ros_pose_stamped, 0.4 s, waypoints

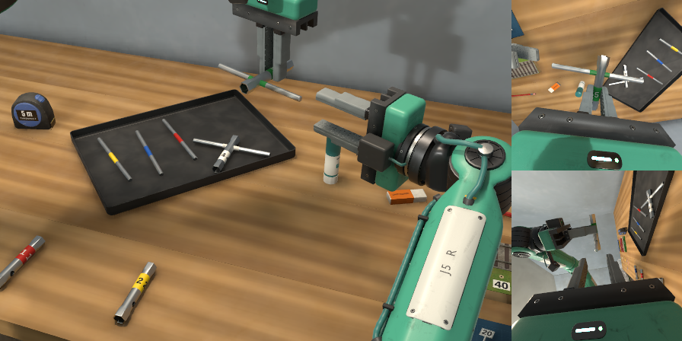R 726 144 231, -25 97 0, -1 0 -100, 36. L 733 273 236, 0 0 -100, -26 96 0, 14. Camera 296 -341 624, 44 67 -60, 83 -55 0
right_pose: {position: {x: 0.7258, y: 0.1439, z: 0.2314}, orientation: {x: -0.702, y: -0.088, z: 0.091, w: 0.701}}
right_gripper: {position: 0.0361}
left_pose: {position: {x: 0.7330, y: 0.2728, z: 0.2362}, orientation: {x: 0.132, y: -0.991, z: 0.000, w: 0.000}}
left_gripper: {position: 0.0137}

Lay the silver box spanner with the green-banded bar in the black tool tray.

right_pose: {position: {x: 0.7457, y: 0.0582, z: 0.2332}, orientation: {x: -0.700, y: -0.092, z: 0.093, w: 0.702}}
left_pose: {position: {x: 0.7495, y: 0.3666, z: 0.1943}, orientation: {x: 0.193, y: -0.981, z: -0.002, w: 0.003}}
left_gripper: {position: 0.0000}
